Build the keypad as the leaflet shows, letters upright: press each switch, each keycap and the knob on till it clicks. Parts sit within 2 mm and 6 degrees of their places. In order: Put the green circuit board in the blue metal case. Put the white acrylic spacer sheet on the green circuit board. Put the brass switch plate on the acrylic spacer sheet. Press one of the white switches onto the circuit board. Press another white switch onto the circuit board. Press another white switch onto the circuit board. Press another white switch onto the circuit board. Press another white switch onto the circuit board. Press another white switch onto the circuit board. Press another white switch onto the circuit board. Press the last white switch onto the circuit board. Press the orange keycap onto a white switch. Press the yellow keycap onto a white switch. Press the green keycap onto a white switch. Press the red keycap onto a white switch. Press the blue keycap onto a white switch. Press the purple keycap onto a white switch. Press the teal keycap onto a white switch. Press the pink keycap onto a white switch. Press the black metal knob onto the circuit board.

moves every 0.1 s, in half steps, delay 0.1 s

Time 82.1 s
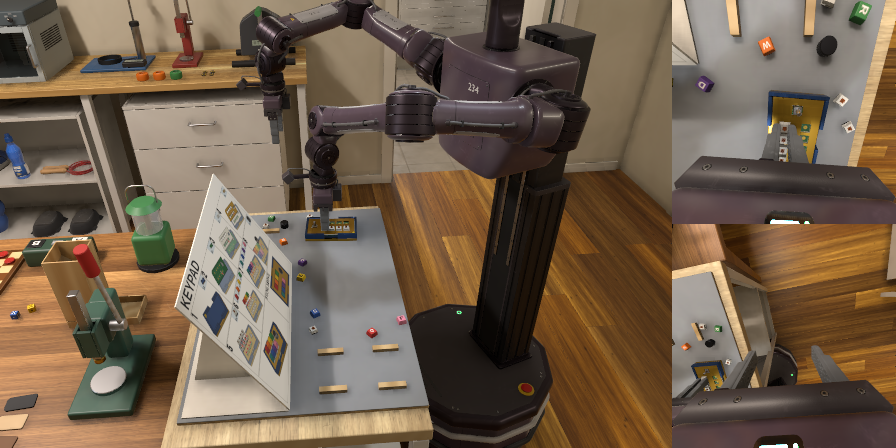C535 R454658598500600500503500600078e514580641 L488693531500600500503500600009e534596479

hold
hold
hold
L503480494
L503464486500498500503
L500462458500492500503
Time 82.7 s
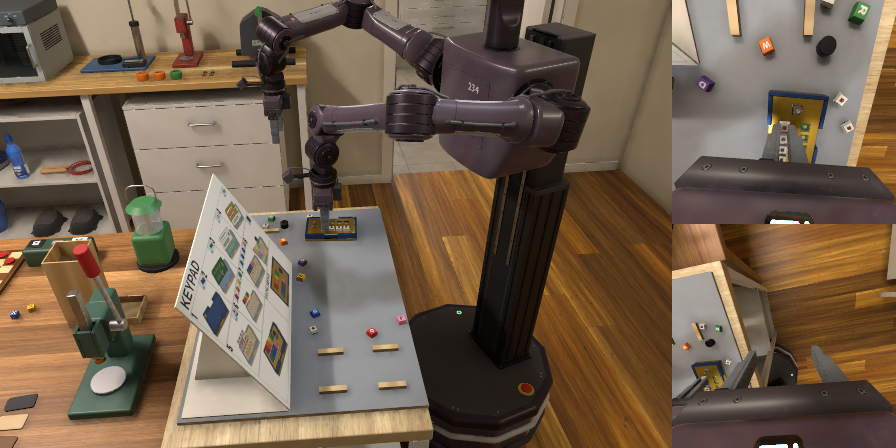C535 R454658598500600500503500600078e514580641 L488691531500600500503500600009e535594477

L498470424500486500503
L497478394500482500503
L497484374500478500500
L497488368500478500500
L496492370500478500500e533490437
